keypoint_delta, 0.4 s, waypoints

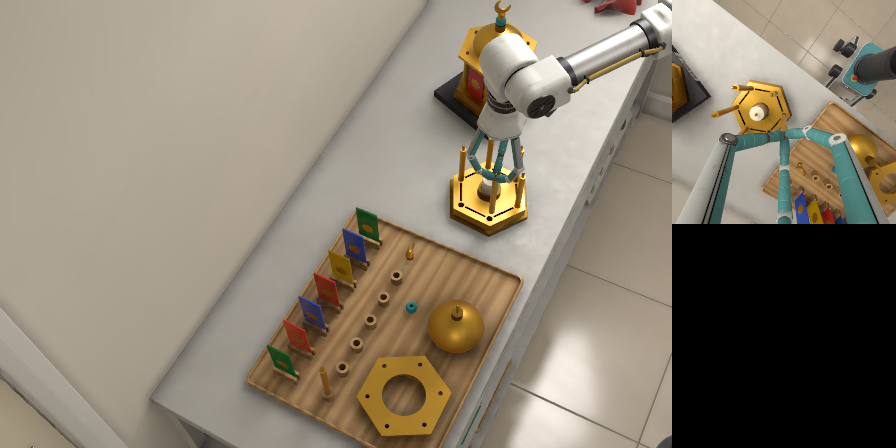R 202 1243 924, 1 100 0, -41 0 -91, 1, tips 0 -5 199, 8 4 199, -5 4 199. Base. Camera 2274, -7 83 55, 100 8 0

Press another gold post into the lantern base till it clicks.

R502500500496500493500499502t500507498i488494495m513494495 B500501500
